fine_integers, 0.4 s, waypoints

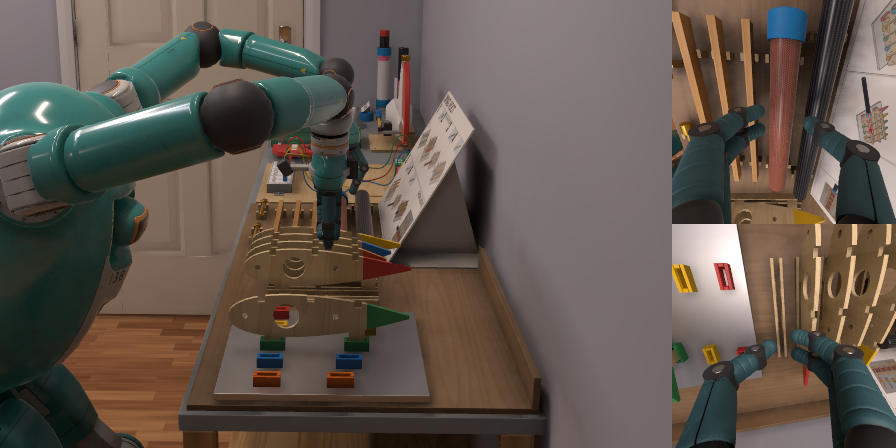R 491 -33 136, -1 13 -99, 0 99 13, 15, tips 0 -17 146, 12 15 147, -12 15 147. L 507 422 95, 3 0 -100, 100 1 3, 42, tips 0 30 146, 12 -29 147, -12 -29 147. Base. Camera 504 -1585 628, 0 96 -29, 100 0 1
49053,-3267,13590,-13,-31294,-2011,1514,0,-1686,14582,1151,1538,14665,-1152,1537,14659,50674,42228,9494,21935,22207,335,4219,0,3042,14590,1151,-2886,14680,-1152,-2886,14680,0,0,0

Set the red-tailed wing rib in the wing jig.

48999,1658,12391,-9,-31323,-2074,1493,0,-1682,14587,1151,1550,14661,-1152,1549,14655,50661,42234,9528,21927,22198,331,4261,0,3032,14593,1151,-2904,14694,-1151,-2904,14694,-8,12,0
